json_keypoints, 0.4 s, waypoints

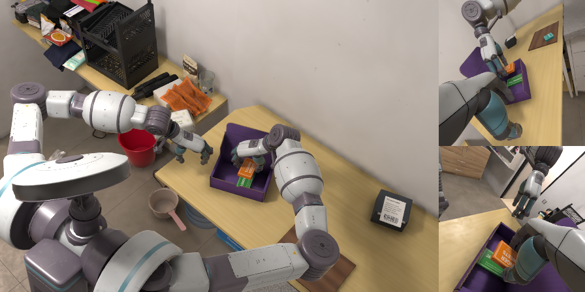R 708 -88 1013, 12 2 -99, -25 97 -1, 50, tips 21 21 154, 30 92 154, 6 92 155. L 602 96 1021, 8 6 -99, -59 81 0, 60, tips 22 -17 153, 30 -98 154, 6 -98 154. Base. Camera -294 -599 2486, 53 34 -77, 57 -82 3
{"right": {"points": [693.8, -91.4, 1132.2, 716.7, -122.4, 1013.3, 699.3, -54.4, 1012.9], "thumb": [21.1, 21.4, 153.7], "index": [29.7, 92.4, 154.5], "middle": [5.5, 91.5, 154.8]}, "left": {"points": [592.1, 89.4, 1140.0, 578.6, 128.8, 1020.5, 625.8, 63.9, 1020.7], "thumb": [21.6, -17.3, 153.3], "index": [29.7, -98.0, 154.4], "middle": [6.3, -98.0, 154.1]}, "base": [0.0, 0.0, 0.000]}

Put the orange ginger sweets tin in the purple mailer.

{"right": {"points": [693.2, -83.7, 1131.8, 714.2, -106.2, 1012.6, 698.5, -53.0, 1012.7], "thumb": [21.0, 32.3, 152.5], "index": [29.7, 87.0, 153.6], "middle": [5.7, 86.5, 153.7]}, "left": {"points": [591.6, 88.7, 1140.3, 578.2, 128.0, 1020.8, 625.4, 63.2, 1021.0], "thumb": [21.4, -17.6, 153.3], "index": [29.5, -97.6, 154.4], "middle": [6.3, -97.6, 153.9]}, "base": [0.0, -0.1, 0.000]}
